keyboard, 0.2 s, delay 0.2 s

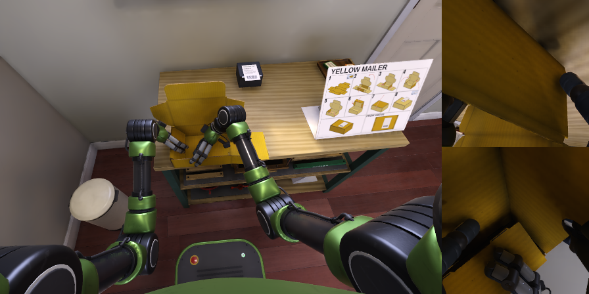R -102 716 386, -59 62 -52, 9 -58 -81, 70, tips 0 -43 145, 12 43 147, -12 43 147. L -185 713 456, 45 87 19, -65 17 74, 89, tips 0 52 146, 12 -54 147, -12 -53 147. Base. Head -5 59. Camera 759, 0 86 52, 100 0 0

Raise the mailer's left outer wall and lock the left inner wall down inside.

R> z30 L> z6
